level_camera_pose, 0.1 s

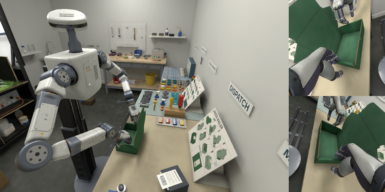R -137 715 661, 0 100 0, 64 0 77, 36, tips 15 21 124, 21 72 125, 4 72 125, -13 73 122, -27 75 109. L -84 730 911, 2 100 -3, -48 3 88, 34, tips 15 -21 125, 21 -74 125, 4 -67 123, -12 -73 121, -28 -75 109. Base. Camera 812, 0 47 88, 100 -1 0
R466679415500600500564500577036t500500500i500500500m500500500r500500500l500500500 L479683478502600497452503588034t500500500i500500500m500500500r500500500l500500500 B500500500

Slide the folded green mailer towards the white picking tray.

R465680414500600500575500566036r500499500 L478686478500600500453500588038i498531489m505462503r500501500
